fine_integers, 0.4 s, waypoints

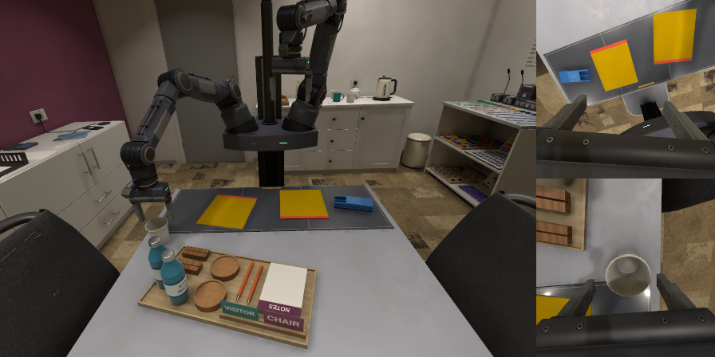R 632 -379 102, 0 0 -100, -1 -100 0, 88. L 428 69 432, 0 0 -100, -40 -91 1, 110. Base. Camera 1301 -1 581, -89 -1 -46, 0 100 -3
63233,-37898,10154,-31400,154,10,8787,42779,6899,43249,30690,-6486,-44,11000,0,0,0

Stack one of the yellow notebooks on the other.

59398,-30756,15310,-31397,293,279,7987,43621,7451,41577,28627,-12959,-183,8000,-4,-6,-5
